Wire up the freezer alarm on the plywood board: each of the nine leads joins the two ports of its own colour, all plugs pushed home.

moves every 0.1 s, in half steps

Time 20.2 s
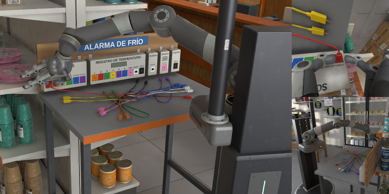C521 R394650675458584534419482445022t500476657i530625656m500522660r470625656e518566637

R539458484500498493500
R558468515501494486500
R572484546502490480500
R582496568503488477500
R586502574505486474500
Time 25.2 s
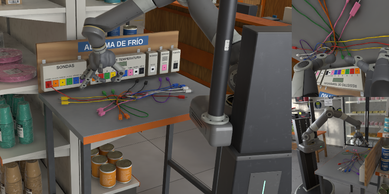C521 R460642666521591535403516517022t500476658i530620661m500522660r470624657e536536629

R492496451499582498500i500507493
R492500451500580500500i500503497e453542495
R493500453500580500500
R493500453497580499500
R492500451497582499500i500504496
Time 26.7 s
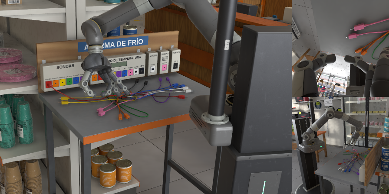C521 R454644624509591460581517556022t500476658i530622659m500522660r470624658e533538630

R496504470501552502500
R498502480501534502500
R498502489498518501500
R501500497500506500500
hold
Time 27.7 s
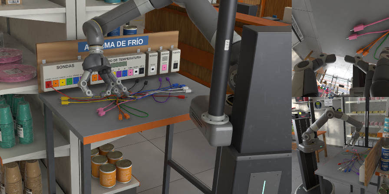C521 R453644627511592461576517562022t500476658i530622659m500522660r470624658e534538630

R497500562500424500500
R497500562499422498500
R496500560499422498500
R497500562502420499500
R497500562502420499500
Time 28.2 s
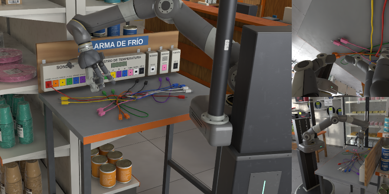C521 R453644645534592479513517598022t500476658i530622659m500522660r470624658e521554632

R497500562502420499500
R497500562502420499500
R497500562502422499500
R497498562502422499500e498500497
R497500562502420499500e509488504
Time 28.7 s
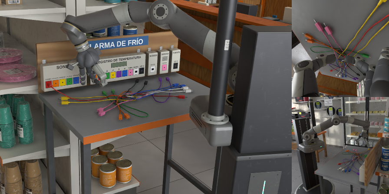C521 R452644663540591509442518579022t500476658i530622659m500522660r470624658e516559629

R497500562502420499500
R499498561503422501500
R499500561501422502500
R497500562500422500500
R496504563500422500500
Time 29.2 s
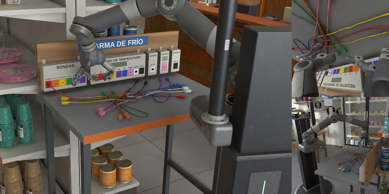C521 R450644681523591534403518516022t500476658i530622659m500522660r470624658e524551633

R496510563501422502500
R497516562501430502500e551482539
R498524555501440502500
R496540537501460502500
R498552515499480503500
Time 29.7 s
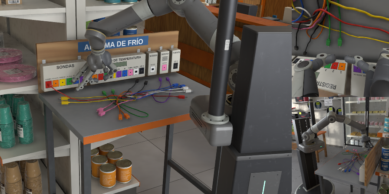C521 R448652695501591541409518464022t500476658i530622659m500522660r470624658e534548642

R500550504
R501540502
R503524501
R507516500
R520512507i500505495
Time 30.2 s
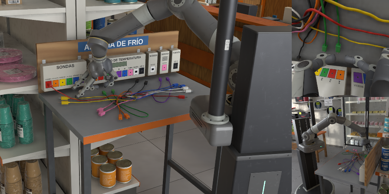C521 R449660696499591541409516463022t500476658i530624657m500522660r470624658e534551644

R532508511501500497500
R545504517i500503497
R552502520
R554502521i500500499
R552502520i500499500e529486510
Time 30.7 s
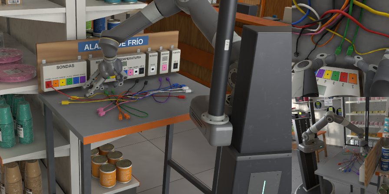C521 R461660700499591540409516463022t500476658i530628654m500522660r470624658e541546646

R549500520i500498501
R543498518i500499500
R530486512i500499500
R517472506i500501498
R503452501502494499500i500503496
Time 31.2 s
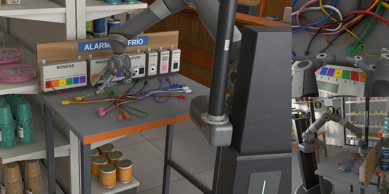C521 R470656704500591541409517462022t500476658i530622659m500522660r470624658e549541647

R489442493501484502500
R472450480500464504500i500505495
R454466469501442509500
R444482464498428513500i500505496e551496523
R442490460497422514500e554516544
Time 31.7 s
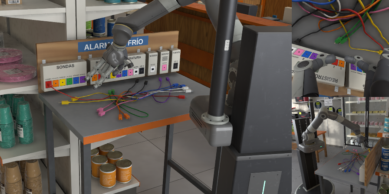C521 R458646696474590534437511423022t500476658i530625657m500522660r470624658e558535647

R444496464494426513500i500502498
R445500465491430512500
R448502468491434512500i500499501
R451500473491438512500
R454500474492442510500
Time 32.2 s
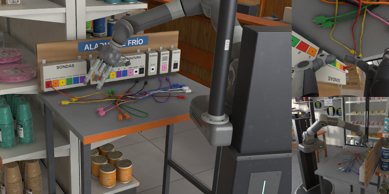C521 R443645686453588503496501400022t500476658i530625657m500522660r470624658e568551664

R462502476492452507500
R473502481493464504500
R485500490495480503500
hold
hold
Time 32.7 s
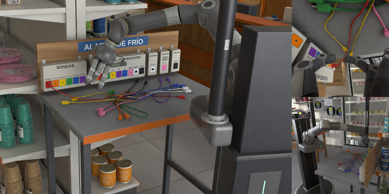C521 R438645682451587488519497402022t500476658i530625657m500522660r470624658e566563670

hold
R496502493500488500500
R489504486500472500500e484538512
R480508477500452500500e468570517
R473510474500438500500e446586511
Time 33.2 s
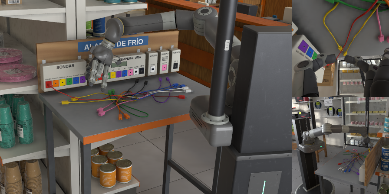C521 R435646678456587475545497411022t500476658i530625657m500522660r470624658e562571672

R469512483500440500500e425584498
R474510492500458500500e436578494
R486506497500480500500e467552496
Re488520500
hold
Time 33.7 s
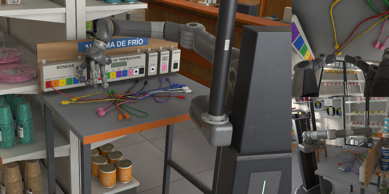C521 R431648676465586464567497426022t500476658i530625657m500522660r470624658e550588672

hold
hold
R498510501500502500500
R492522502500504500500
R483536503500506500500
R479546503500506500500
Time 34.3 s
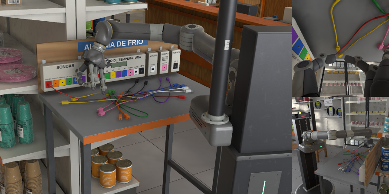C521 R429653677464587465565497424022t500476658i530625657m500522660r470624658e548590671

R480548502500506500500
R485542502
R494534501
R498528501
R499522498500498500500
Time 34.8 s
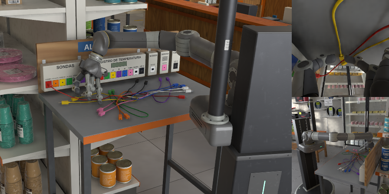C521 R426664678463587466563497422022t500476658i530625657m500522660r470624658e545596670

R497516495
R492510491500498500500
R490504487
R486504485i500499501
R486502485503498501500i500499501
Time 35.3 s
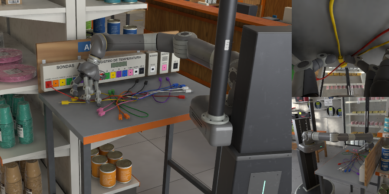C521 R424666675464587465564495423022t500476658i530627655m500522660r470624658e542597668

R491502489i500497502e495510499
R495504496i500496503e505510501
Ri500497503
R500504500i500497503
Ri500496504
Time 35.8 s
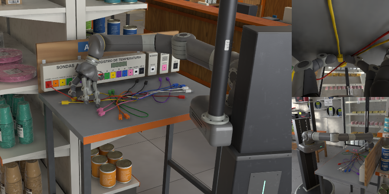C521 R422667673465587465565496424022t500476657i530628654m500522660r470624658e541598668

Ri500497502
Ri500498502
Ri500497503
Rt500504500m500496500r500501499
Rt500505500i500498502
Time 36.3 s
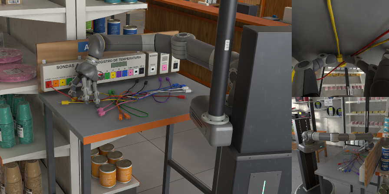C521 R423666673465587465565495424019t500478657i530627655m500520660r470624658e540598668

Rm500496500
Rt500504500i500498502m500496500
Rm500496501
Rt500499500m500500501
Rt500507496i500496504m500486493r500499500
Rt500516490i500492507m500473482r500496503
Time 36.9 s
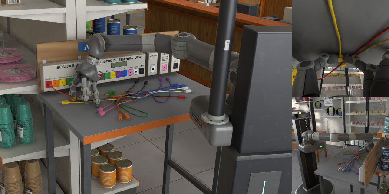C521 R423667673465587465565495424010t500481657i530627655m500514659r470620661e541598668

Rt500522486i500490508m500466474r500493505
Rt500522486i500491508m500467475r500494505
Ri500493506r500496503
Ri500493506r500498501
Rt500522486m500466475r500498501
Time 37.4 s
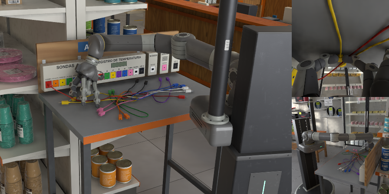C521 R423666673466587464565495424008t500483657i530626656m500514659r470607671e540598668

Ri500501499r500508494
Rr500508494
Rr500508494
Ri500499501r500508494
Ri500498502
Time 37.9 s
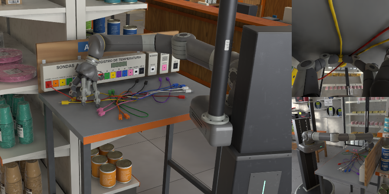C521 R423667673465587465565495424008t500483657i530628654m500515660r470612668e541598668

Ri500496504r500508494
Ri500495505r500508493
hold
hold
hold
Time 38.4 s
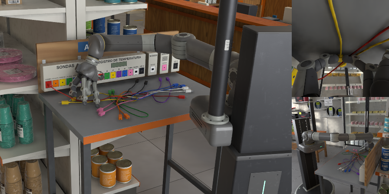C521 R423666673465587465565495424008t500483657i530627655m500515660r470616664e541598668

R505504504502506503500
R510502508502512503500
R520498514502520503500
R526492517502528503500i500503497r500508493
R526474517502540503500i500505495
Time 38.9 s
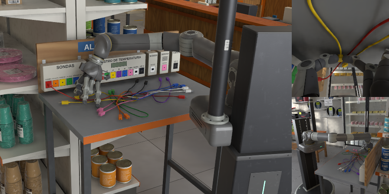C521 R427665676459587472550496413008t500483657i530627655m500515660r470618663e549596672

R522458513501552502500r500508493
R513450502500556500500i500501499r500508493e549450513
R505452492497556499500i500497502e530448503
R497456488497554499500i500497503e515442494
R493462484495556499500e499444487
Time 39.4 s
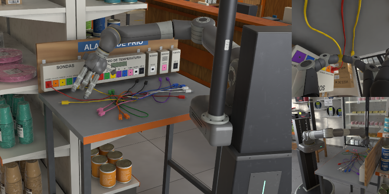C521 R428652676450587496499494400008t500483657i530627654m500515660r470626656e561582675

R489470478493556500500e487448482
R486478476493556500500e475452478
R484486477493558500500e469470479
R484492477491560501500e461476477
R482500478492562502500e453478472
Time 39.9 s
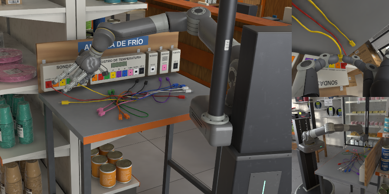C521 R424648670454587517445487417008t500483657i530627655m500515660r470626655e554571669

R479506480493564504500e446482467
R480516486495552503500e449494472
R484522496497536502500
R490522503497520502500
R494518506
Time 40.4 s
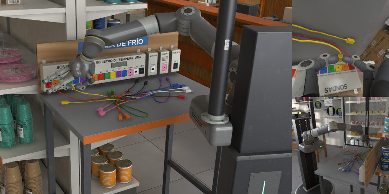C521 R420653668460587529420482443008t500483657i530627655m500515660r470626655e543570663

R498512504
R500506500500500500500
hold
hold
R489500516503500501500
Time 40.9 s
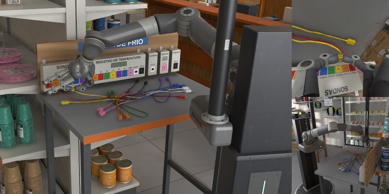C521 R420654669460587529420482443008t500483657i530627655m500515660r470626655e542571663

R477500532504502502500
R472500542505502504500
R470500548508502505500e482522497
R472500542
R477500535504502502500
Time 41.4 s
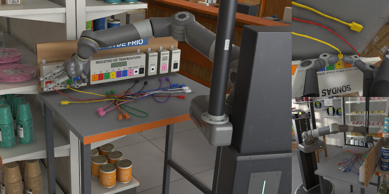C521 R411654681459585533419483443008t500483657i530627655m500515660r470626655e537576662

R484498528
R488498519501500502500
R490500515
R494500513
R493500511
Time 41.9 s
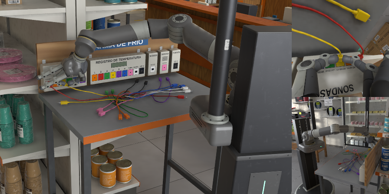C521 R409654686458584534419483443008t500483657i530627655m500515660r470626655e535578660

R490498515
R488498519
R487498522
R487498522
R487500524
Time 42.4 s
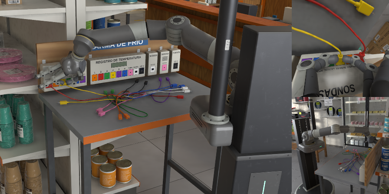C521 R407654688458584534419483444008t500483657i530627655m500515660r470626655e533580659

R491500520
hold
hold
hold
hold
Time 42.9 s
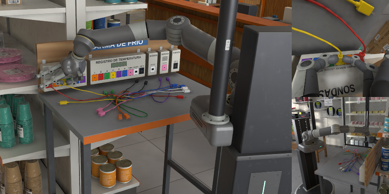C521 R407654688458584534419483444008t500483657i530627655m500515660r470626655e532580659

hold
R491498520t500521487m500467476
Rt500510494m500482490
R491498517t500499500m500499500
R495500515t500498500m500501500
R499502510t500498500m500503500
